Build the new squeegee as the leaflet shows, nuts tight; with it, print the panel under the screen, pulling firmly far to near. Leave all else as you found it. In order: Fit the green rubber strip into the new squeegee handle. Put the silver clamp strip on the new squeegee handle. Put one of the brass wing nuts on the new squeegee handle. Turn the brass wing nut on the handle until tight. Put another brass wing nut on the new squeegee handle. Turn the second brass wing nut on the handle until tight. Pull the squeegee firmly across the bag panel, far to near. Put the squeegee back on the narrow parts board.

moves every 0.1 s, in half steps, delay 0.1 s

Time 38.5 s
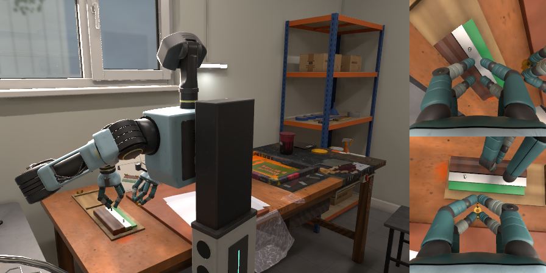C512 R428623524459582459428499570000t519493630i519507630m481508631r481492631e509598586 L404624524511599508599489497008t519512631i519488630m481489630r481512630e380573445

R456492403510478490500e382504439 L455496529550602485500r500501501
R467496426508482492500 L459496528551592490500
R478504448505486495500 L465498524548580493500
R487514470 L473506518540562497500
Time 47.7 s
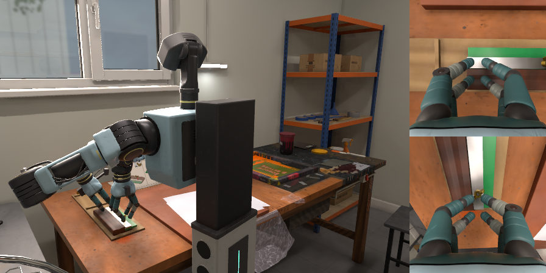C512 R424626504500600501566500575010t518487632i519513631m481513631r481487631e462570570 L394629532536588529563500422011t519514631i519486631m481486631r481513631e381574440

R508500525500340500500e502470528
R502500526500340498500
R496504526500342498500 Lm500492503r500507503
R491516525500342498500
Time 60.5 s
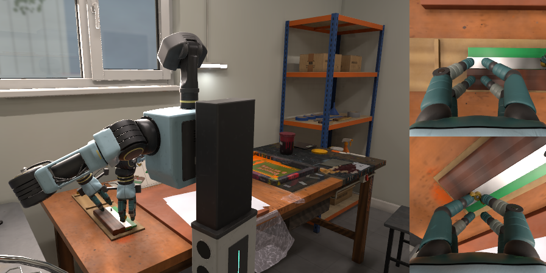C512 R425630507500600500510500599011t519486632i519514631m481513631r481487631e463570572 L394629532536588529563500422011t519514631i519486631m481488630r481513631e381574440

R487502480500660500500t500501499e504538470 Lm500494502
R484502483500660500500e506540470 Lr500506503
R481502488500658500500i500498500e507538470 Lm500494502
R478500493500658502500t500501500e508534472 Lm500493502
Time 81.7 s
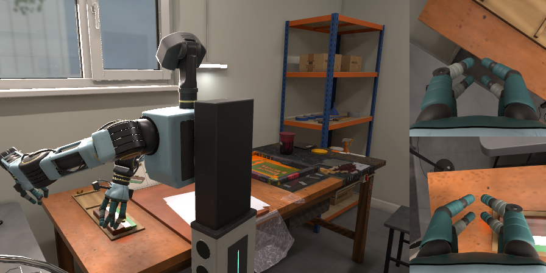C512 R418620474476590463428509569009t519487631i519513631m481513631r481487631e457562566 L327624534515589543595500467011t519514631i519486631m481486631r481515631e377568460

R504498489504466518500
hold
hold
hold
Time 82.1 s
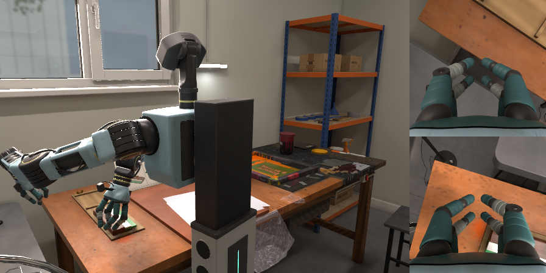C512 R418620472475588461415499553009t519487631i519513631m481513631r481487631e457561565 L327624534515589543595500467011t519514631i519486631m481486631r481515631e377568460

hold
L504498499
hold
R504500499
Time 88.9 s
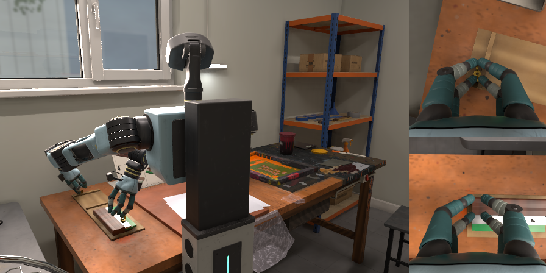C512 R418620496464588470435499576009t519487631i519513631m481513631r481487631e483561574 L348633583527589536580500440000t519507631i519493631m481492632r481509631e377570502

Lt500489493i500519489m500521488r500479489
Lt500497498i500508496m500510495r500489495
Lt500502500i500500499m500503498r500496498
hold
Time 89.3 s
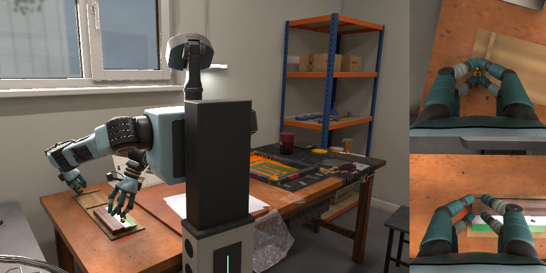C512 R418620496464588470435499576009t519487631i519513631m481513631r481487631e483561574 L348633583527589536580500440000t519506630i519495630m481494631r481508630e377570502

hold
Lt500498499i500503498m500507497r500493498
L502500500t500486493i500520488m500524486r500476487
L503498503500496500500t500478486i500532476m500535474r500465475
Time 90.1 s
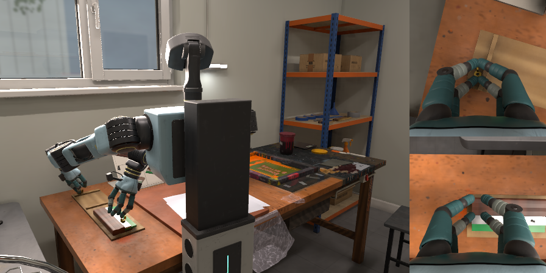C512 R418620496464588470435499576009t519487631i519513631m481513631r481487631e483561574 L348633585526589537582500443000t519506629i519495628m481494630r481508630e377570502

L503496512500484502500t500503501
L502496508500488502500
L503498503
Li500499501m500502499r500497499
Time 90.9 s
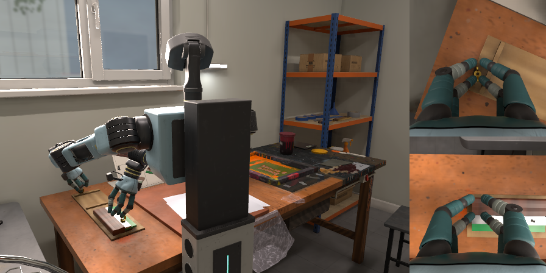C512 R418620496464588470435499576009t519487631i519513631m481513631r481487631e483561574 L348633587522589539587500451007t519512631i519489631m481490631r481510631e377570502

hold
hold
Lt500499500
hold
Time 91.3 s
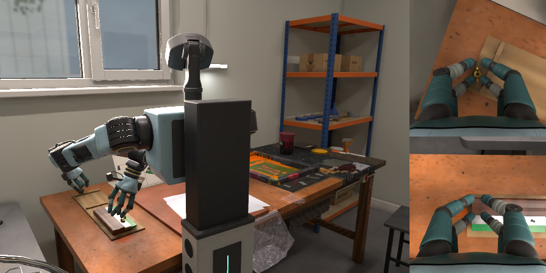C512 R418620496464588470435499576009t519487631i519513631m481513631r481487631e483561574 L348633587522589539587500451009t519513631i519488631m481488631r481512631e377570502

L504496499
L506496499
hold
hold
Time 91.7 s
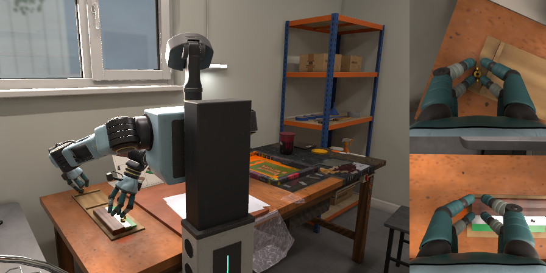C512 R418620496464588470435499576009t519487631i519513631m481513631r481487631e483561574 L348633587522589539587500451008t519512631i519488631m481488631r481512631e377570502

hold
L502502498502496500500
L499506496502492500500
L499506494
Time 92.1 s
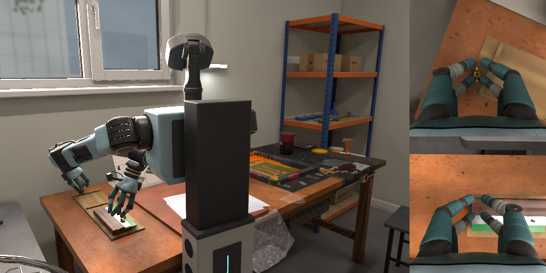C512 R418620496464588470435499576009t519487631i519513631m481513631r481487631e483561574 L348633587521589540588500452008t519512631i519488631m481488631r481512631e377571501

hold
hold
hold
Lt500495500i500504500m500505500r500496500
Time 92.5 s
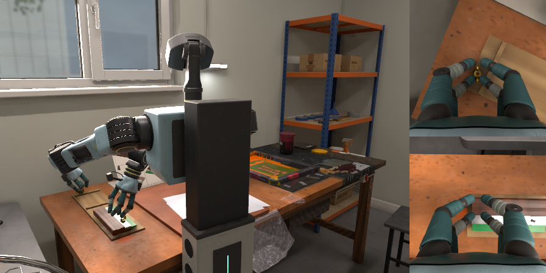C512 R418620496464588470435499576009t519487631i519513631m481513631r481487631e483561574 L348633587521589541589500454008t519512631i519488631m481488631r481511631e377571501

hold
Lt500495500i500504500m500505500
L504498499500500500500t500496500i500504500m500501500r500501500
Li500504500r500501500
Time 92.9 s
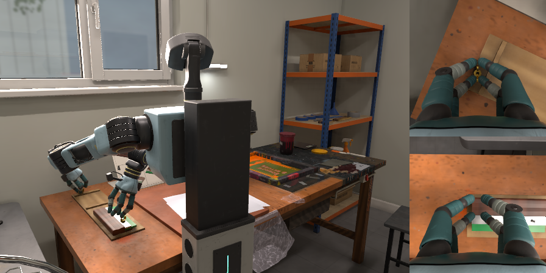C512 R418620496464588470435499576009t519487631i519513631m481513631r481487631e483561574 L348634587521589541589500455000t519507631i519491631m481491632r481508631e377571500

Lt500499500i500502500m500502499r500500501
Lt500492496i500512494m500514493r500488495
Lt500497498i500504497m500507497r500495498
Li500503498
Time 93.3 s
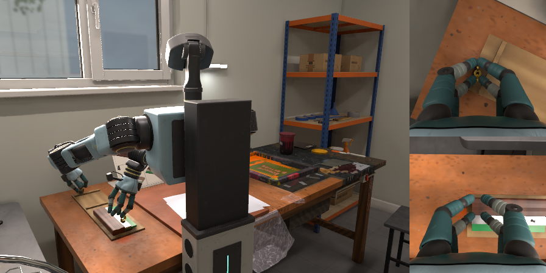C512 R418620496464588470435499576009t519487631i519513631m481513631r481487631e483561574 L348634587521589541589500455000t519505631i519493631m481492631r481508631e377571501

hold
hold
R491510496500502500500 L504476499
R482522492498504500500 L505454497
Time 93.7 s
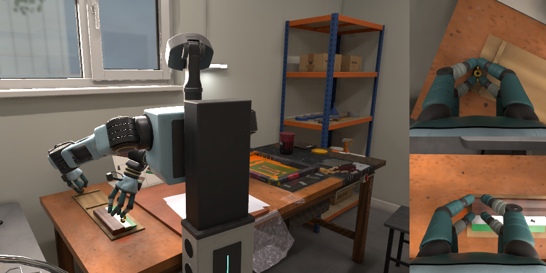C512 R418620496464588470435499576009t519487631i519513631m481513631r481487631e482561573 L348634587521589541589500455000t519505630i519492630m481492631r481508631e377571500

R480530492498506500500 L518436481500504500500
R486532493 L538432461500508500500
R493530495 L563448434500514498500
R500530498 L585470413500520498500
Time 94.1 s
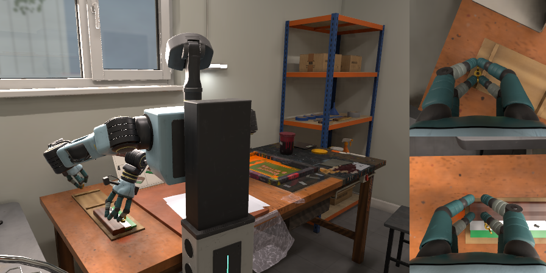C512 R414625495464588470437500578009t519487631i519513631m481513631r481487631e481564571 L351624584521589540588501453000t519505630i519492630m481492631r481508631e372569490

R502530500 L599486402500522498500
R502528500 L606492396501524496500t500498499
R502520500 L607496394501524496500
L607496394501526494500
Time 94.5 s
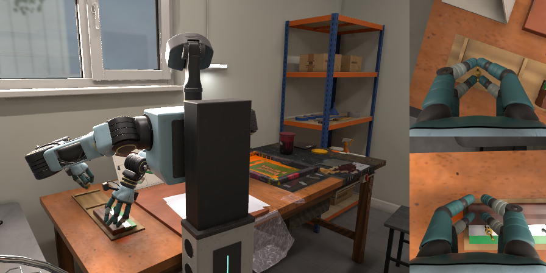C512 R414629495463588470437500578009t519487631i519513631m481513631r481487631e481565570 L364622570525589539583501444000t519505630i519492630m481492631r481508631e370567475

L607498394499526494500
L605498394501524494500
L605498394501524496500
L604496397501524496500
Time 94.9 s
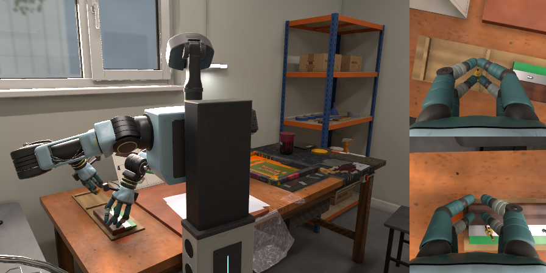C512 R414629495463588470437500578009t519487631i519513631m481513631r481487631e481565570 L383622551531588535574501433000t519505630i519492630m481492631r481508631e370558455

R502512502 L597496404501522496500
Rr500499501 L585498415501520496500
L567504432501516496500
L550510450501512496500
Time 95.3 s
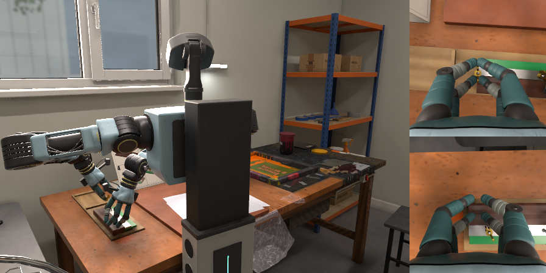C512 R414629495463588470437500578009t519487631i519513631m481513631r481487631e481565570 L397621536536587533566501425000t519505630i519492630m481492631r481508631e372548445

L530518471
L517522486
L507518494t500499499
L503510497
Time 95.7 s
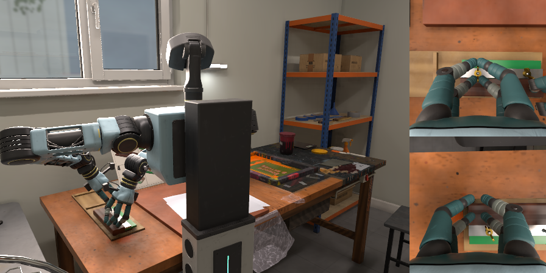C512 R414629495463588470437500578009t519487631i519513631m481513631r481487631e481565570 L402624531539587532563500422000t519506630i519492630m481492631r481508631e373547444

Rm500500501
Li500503499
hold
Rr500498501
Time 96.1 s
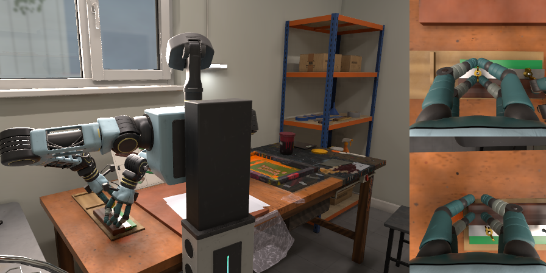C512 R414629495463588470437500578009t519487631i519513631m481513631r481487631e481565570 L402625531539587531563500422000t519506630i519493630m481492631r481508631e373547444

Lt500498499
hold
L500500502
hold
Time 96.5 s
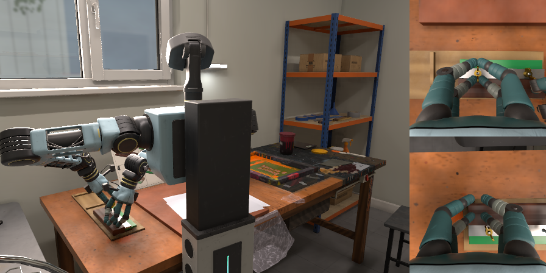C512 R414629495463588470437500578009t519487631i519513631m481513631r481487631e481565570 L402625531539587531563500422000t519506630i519493630m481492631r481508631e373547444

hold
Rm500500502
Rr500498502 Lt500497500
hold
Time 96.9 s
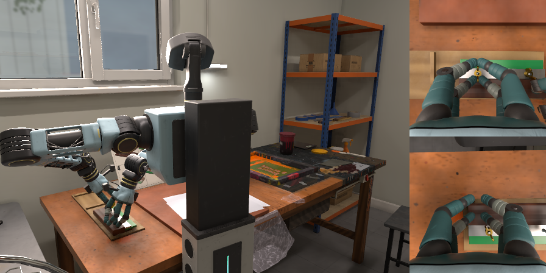C512 R414629495463588470437500578009t519487631i519513631m481512631r481487631e481565570 L402625531539587531563500422000t519506630i519493630m481492631r481508631e373548444

hold
Rm500501501r500499501 L498502498
L493504497
L495506497
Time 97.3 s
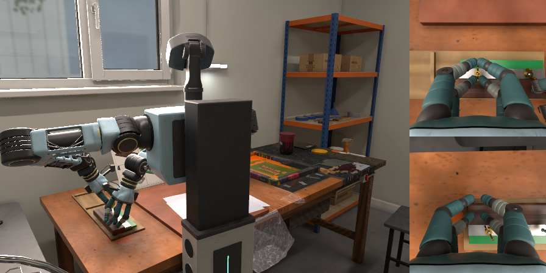C512 R414629495463588471437500578009t519487631i519513631m481512632r481487632e481565570 L402625531539587531563500422000t519505631i519492631m481492631r481508631e373548444

L498506498
L500506500
L502504500
Rm500501500 L502504500
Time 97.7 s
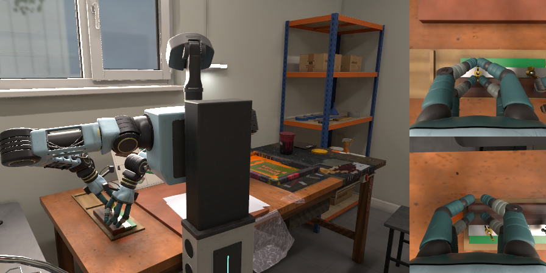C512 R414629495463588471437500578009t519487631i519513631m481513632r481487631e481565570 L401627531539587531563500422000t519505631i519492631m481492631r481508631e373548444

Lt500498498
Lt500498498
Rm500501501r500498501 L502500502t500499499
hold
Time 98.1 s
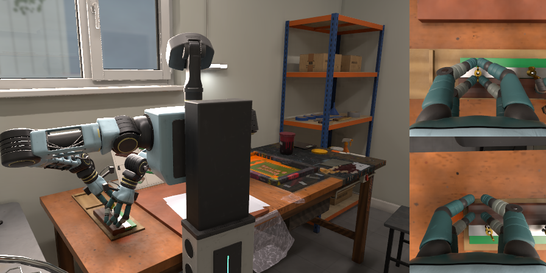C512 R414629495463588470437500578009t519487631i519513631m481513631r481488631e481565570 L401627531539587531563500422000t519506630i519492631m481492631r481508631e373548444

hold
hold
L502502500
L502506500t500498499
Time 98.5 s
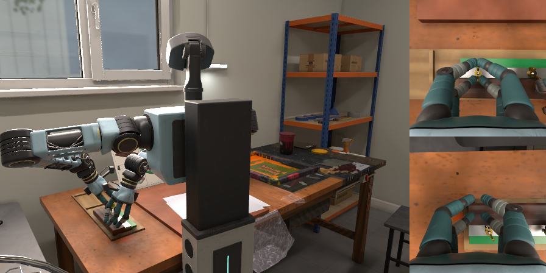C512 R414629495463588470437500578009t519487631i519513631m481513631r481487631e481565570 L402627531539587531563500422000t519506630i519492631m481492631r481508631e373549444

L502508500t500497499
Rr500497501 L502508500
hold
Lm500505498
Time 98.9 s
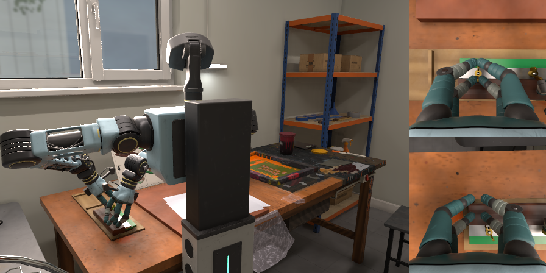C512 R414629495463588470437500578009t519487631i519513631m481513631r481487631e481565570 L402628531539587531563500422000t519505630i519492631m481493631r481508631e373549445

Lt499500500i500501499m500502499r500498499
Lt500505501i500497500m500498500r500502500
Lt500507500i500495500m500495500r500504500
Lt500506500m500495500r500504500
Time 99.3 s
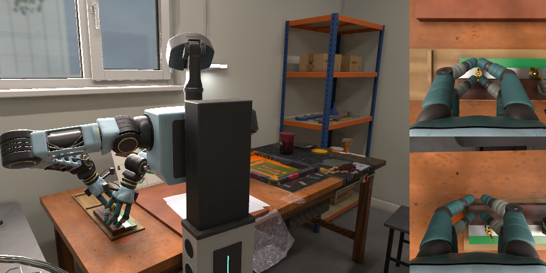C512 R414629495463588470437500578009t519487631i519513631m481513631r481487631e481565570 L402628531539587531563500422001t519508631i519491630m481491631r481510631e373549445

hold
hold
Rm500502501
hold
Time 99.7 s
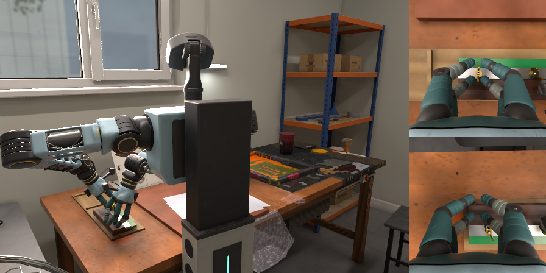C512 R414629495463588470437500578009t519487631i519513631m481513631r481487631e481565570 L402629531539587531563500422009t519513631i519488631m481487631r481513631e373549445

hold
L502480498496496499500
L502464500491486498500
L506466499478462495500
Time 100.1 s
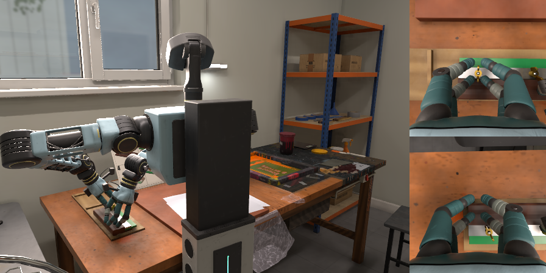C512 R414629495463588470437500578009t519487631i519513631m481513631r481487631e481565570 L402628531539587531563500422009t519513631i519487631m481487631r481513631e373549445

L508482500465436491500
L512496497453410490500
L512502499447392492500
L512502499445380494500
